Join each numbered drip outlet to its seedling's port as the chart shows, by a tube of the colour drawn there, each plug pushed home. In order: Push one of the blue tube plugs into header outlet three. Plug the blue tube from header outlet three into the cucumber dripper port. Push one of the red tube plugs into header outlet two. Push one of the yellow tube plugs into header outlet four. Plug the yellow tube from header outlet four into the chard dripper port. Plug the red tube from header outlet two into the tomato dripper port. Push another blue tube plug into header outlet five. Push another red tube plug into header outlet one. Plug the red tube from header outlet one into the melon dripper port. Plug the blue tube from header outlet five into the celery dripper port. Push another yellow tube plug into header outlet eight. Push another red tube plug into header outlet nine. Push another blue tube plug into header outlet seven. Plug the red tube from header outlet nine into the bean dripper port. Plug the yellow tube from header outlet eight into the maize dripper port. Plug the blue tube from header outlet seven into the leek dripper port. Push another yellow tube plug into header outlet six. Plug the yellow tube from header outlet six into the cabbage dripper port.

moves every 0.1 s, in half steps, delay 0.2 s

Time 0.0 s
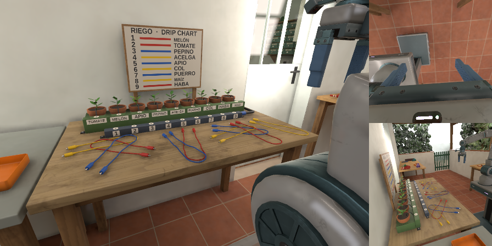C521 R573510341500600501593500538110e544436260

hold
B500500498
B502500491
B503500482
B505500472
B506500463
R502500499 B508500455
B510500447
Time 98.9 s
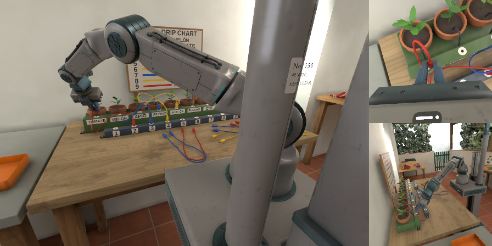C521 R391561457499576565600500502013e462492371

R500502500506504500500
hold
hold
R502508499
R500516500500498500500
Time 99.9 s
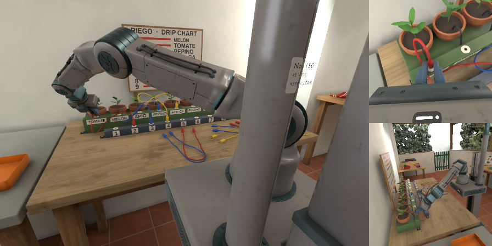C521 R391564458501571570600501498013e459497368

hold
R500512500
R498520501
R499526503
R499528503497500499500
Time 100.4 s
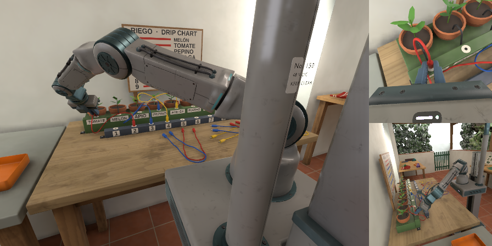C521 R391565457501571571600501498013e459497368

R500528504
hold
hold
hold
R501510502
R500504500
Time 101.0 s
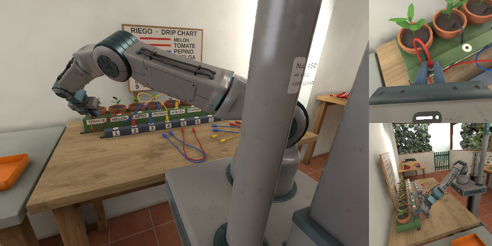C521 R391566457501570571600500498013e458499368

R500502500
hold
hold
R500502500500500500512
hold
hold
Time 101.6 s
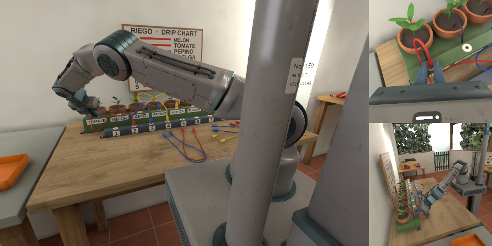C521 R391566458501571570600500498013e459498368

hold
R500494496
R499484487
R504466477498494501500
R509448464494484500500
R522440459488468498500
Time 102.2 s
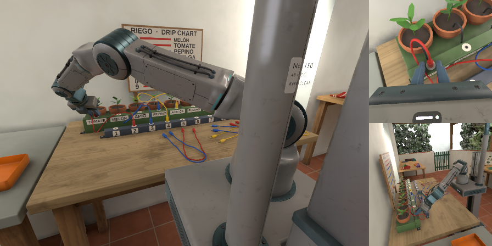C521 R390565456501571570600500498025e459494366

R537446459481452497500
R550462469479442496500
R556480479478436494500
R557496486478436489500
R556500490480436487500
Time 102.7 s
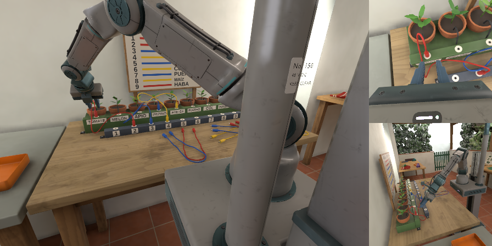C521 R399552447479580557594500535025e478466368

R555498491480436487500
R555498491481436484500
R555498493484436483500
R556500490485436480500
R557500492489436479500
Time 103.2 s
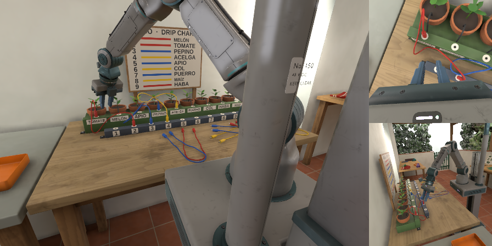C521 R413552444466590526559499581025e502458389

R557502492491436478500
R557504492493436477500
R556502490495436476500
R555500491499436477500
R555500491504436477500
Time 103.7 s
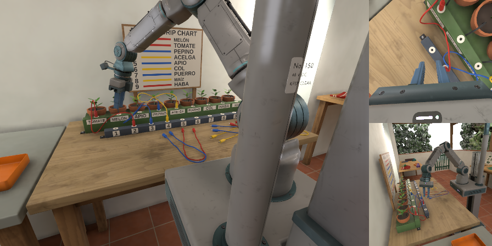C521 R428552441476597502505499600025e512460400

R556500490506438478500
R558500489508438477500
R556500490511436478500
R555500491511436480500
R556500490514438481500
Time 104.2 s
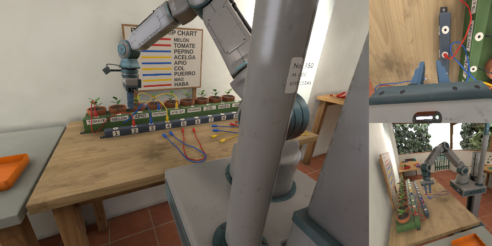C521 R441552439495600498455499589025e515459400

R556500490517438484500
R556500488518436486500
R556502490519436488500
R556512490522438491500
R556528488524438495500
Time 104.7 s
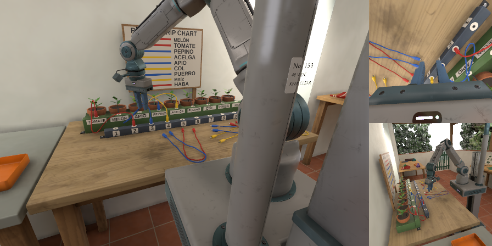C521 R456552436507599514413499550025e521452394

R556548490522438495500
R555566493523438497500
R545568493520444501500
R529554491516454502500
R519540494512464504500
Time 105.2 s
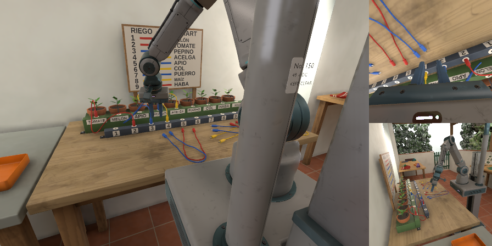C521 R470562434498593537400500495025e527445385

R516536496512468504500
R512532497510470504500
R506528500508470503500
R501518502505480502500
R498506501
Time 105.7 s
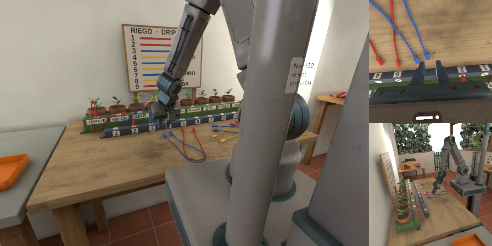C521 R476574432480588544409500459025e526446387

R497500499503498501500
hold
hold
R507508517
R515516533
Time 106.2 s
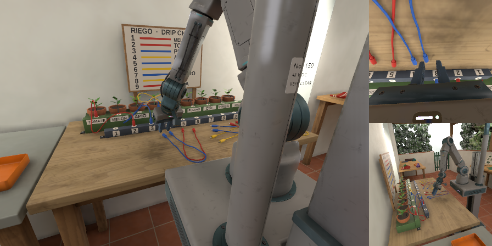C521 R476576432477586545411500454025e527447389

R521524547
R522526549
R522528549
R521530546
R515528531
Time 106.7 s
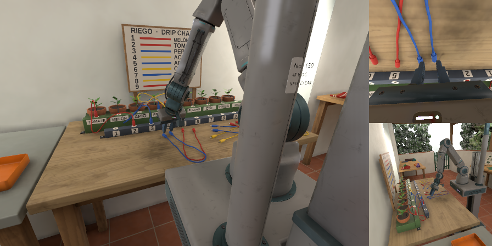C521 R480580441477586545411500454025e530451397

R507524517
R502518506
R501512502
hold
hold
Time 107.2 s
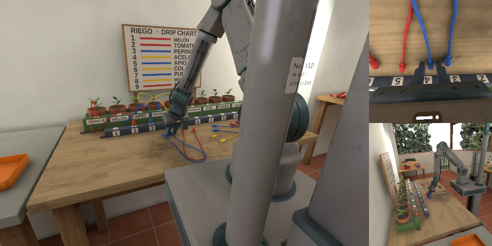C521 R483587448477586545411500454025e533458405

hold
R500504500499500498475
hold
hold
hold
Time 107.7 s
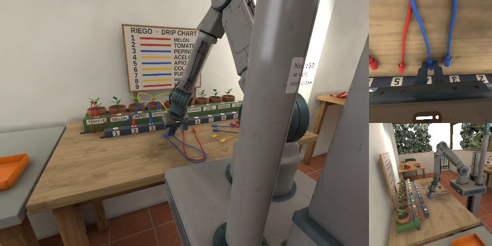C521 R483587448477586545411501453013e532457405

R503502501500502500500
R503488501
R503472503500506500500
R502454504500522500500
R502444506499540498500
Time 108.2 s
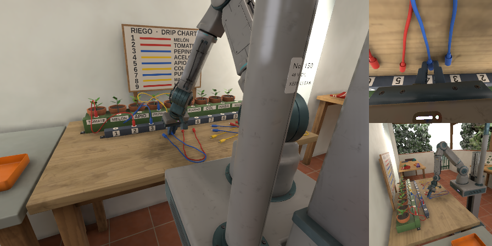C521 R483584448478586545411500455013e532455402

R500440506497550499500
R502440510497554499500e479474448
R504446509497554499500e506486478
R506452510496556500500e509492490
R506454510494566500500e495498493
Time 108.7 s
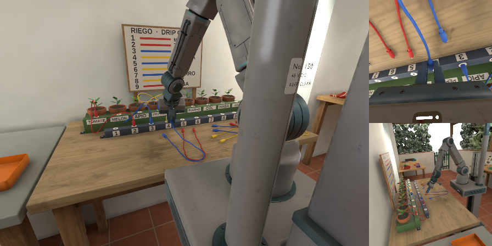C521 R484569450498587549400500496013e525447388

R505458511490578502500
R505474513489582505500
R509490516490582506500
R509498516491580506500
R508500514492576507500
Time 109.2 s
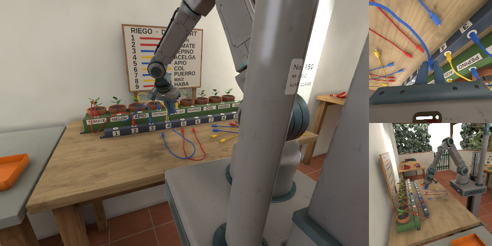C521 R485561453522591536415500553013e523448389

R508500514493574509500
R509500516493572514500
R507500517495570515500
R509500516496568517500
R509498516499564518500
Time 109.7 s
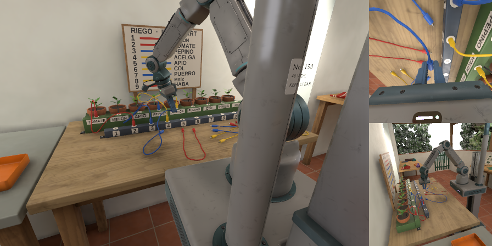C521 R487561457529595510467500594013e520455398

R509498516499562518500
R509498516501560519500
R509500516504558520500
R508498514508556520500
R506498515510554520500
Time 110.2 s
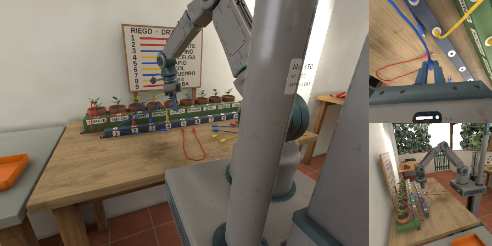C521 R489561461515599496524500597013e524457402

R508498514510552520500
R509500516513550521500
R509498516516546519500
R509498516518544518500
R506498515520544518500
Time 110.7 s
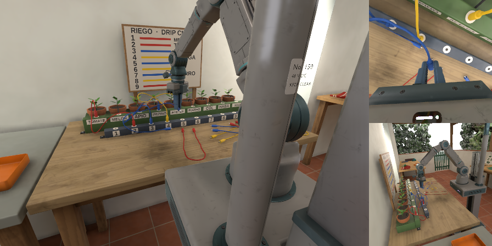C521 R491560466495600505569500572013e530453399

R508500514522542517500
R506498515525538514500
R509498516527536513500
R506498515529534512500
R508498514529532512500
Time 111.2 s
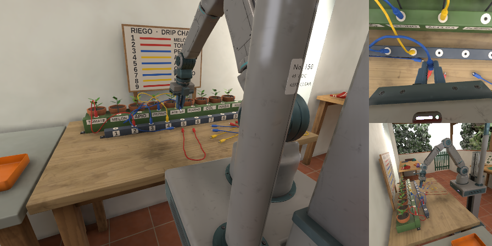C521 R493560470487595529591500542013e530448391

R508500514530530510500
R508500514531528507500
R506500515533526506500
R506500515535524505500
R506502515536522503500
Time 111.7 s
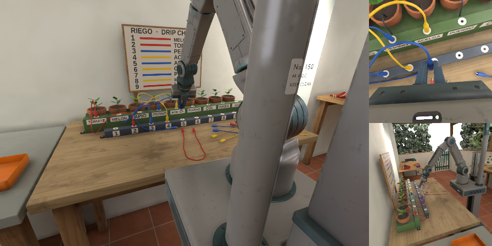C521 R495560474490582556599501517013e516447382

R506502515537520500500
R507510512539518499500
R506516510539516499500
R505516507532510500500
R502512504523506499500
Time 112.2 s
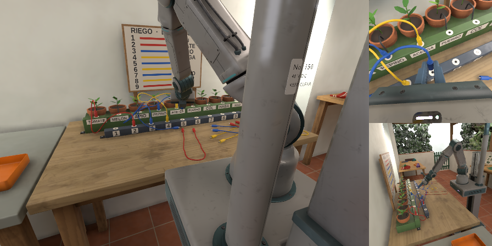C521 R496561476499562578600500501013e492456374

R503508501513504499500
hold
hold
hold
hold
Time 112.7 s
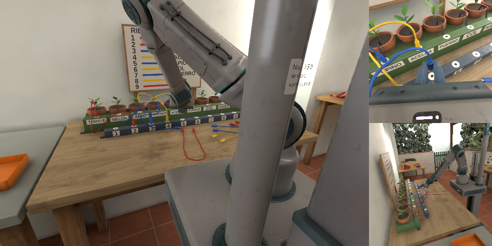C521 R497564477503550586600500497013e477468370

R499514498
R499530498
R500544500
R500548500500498500500
R502538499
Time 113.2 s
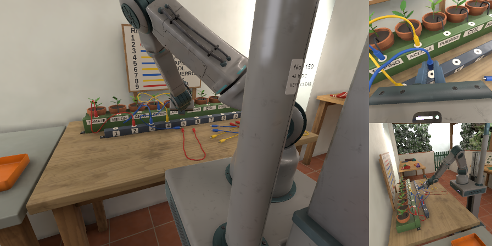C521 R496569477503550586600500497013e475472373

R502524499
R500510500
hold
hold
hold
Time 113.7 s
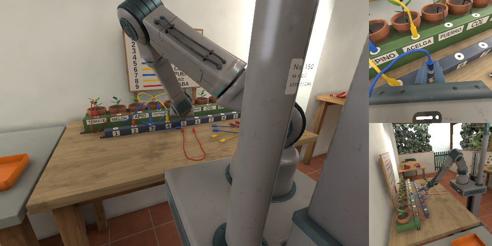C521 R496574477502550587600500498013e473476376

R500512500
R500520500
R501526502
R501528502
R501520502
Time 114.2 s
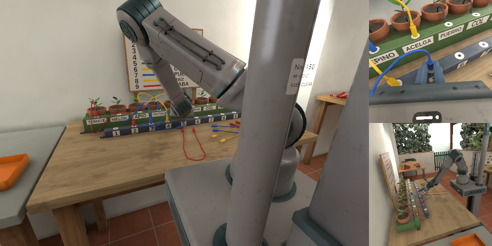C521 R496576477501549587600500498013e472478376

hold
hold
hold
R500512500
R500504500
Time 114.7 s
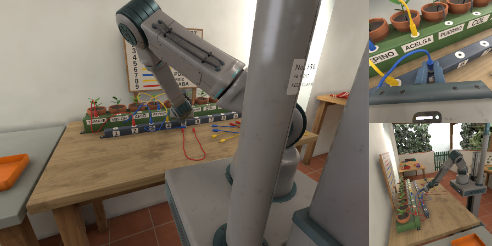C521 R496576477501548588600501498013e471479376

R500502500
hold
hold
hold
hold
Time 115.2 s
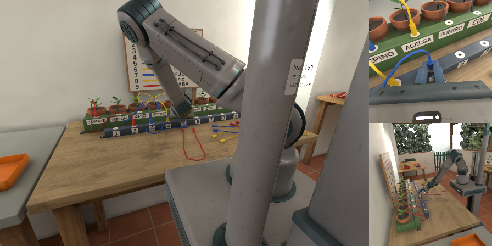C521 R496576477502550587600500498013e472478376

hold
hold
hold
hold
hold
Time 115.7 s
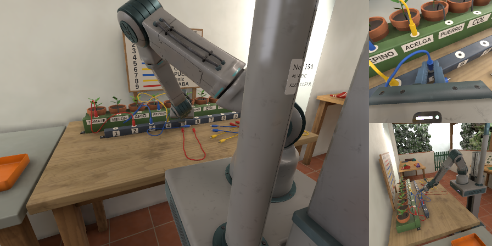C521 R496576477502550587600500498013e472478376

hold
hold
hold
hold
hold
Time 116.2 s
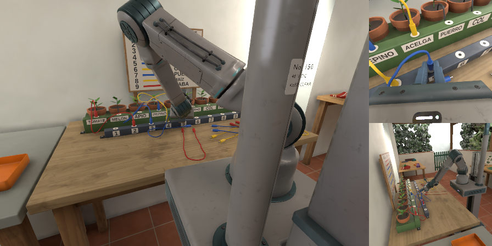C521 R496576477502550587600500498013e472478376

hold
hold
hold
R500502500497500499512
hold
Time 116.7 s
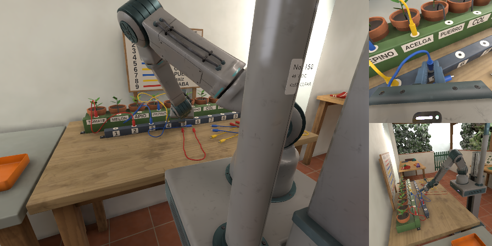C521 R496576477502550587600500498013e472478376

R500500500500500500500
hold
R501498497
R499490492
R499476481
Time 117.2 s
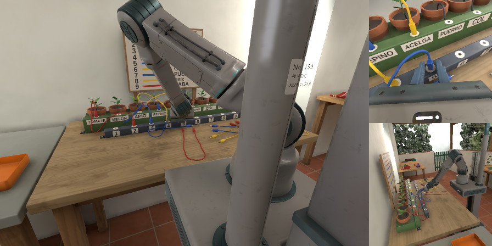C521 R497576477502550586600500498025e472478376

R501458465496510500500
R505444455489522500500
R507440448480540504500
R509448447473554507500
R506466457468560511500e451544410
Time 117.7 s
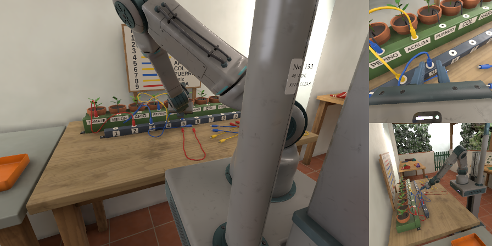C521 R498565468514557581599500483025e473469361

R504482468469562515500e452558457
R511494478472562516500e463554500
R511498480473562518500e476540527
R512500482474562521500e493522546
R513500484477562524500e504510557
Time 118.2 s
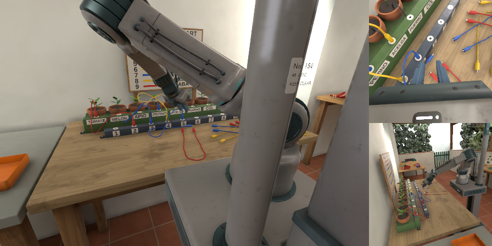C521 R499561460538577552580501439025e465478349

R515500483481562527500e511500558
R512500482484562530500e517492558
R512500482487562531500
R512500482489562532500
R512500482495560535500
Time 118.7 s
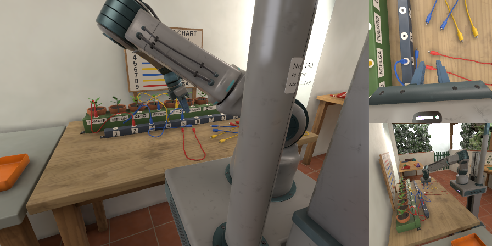C521 R502561455534593511530501404025e467479365

R512500482499560535500
R511500480503560533500
R511500480505560533500e523474508
R512498482508560531500
R513498484512562530500
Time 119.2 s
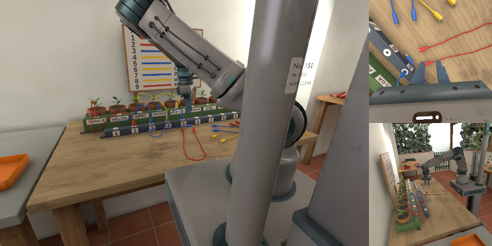C521 R505561450509600499480501402025e473473372

R512500482516562528500
R511500480519560527500e515470468
R510500481523560525500e509474458
R510500481526560522500e503480449
R510506483527560519500e495488446
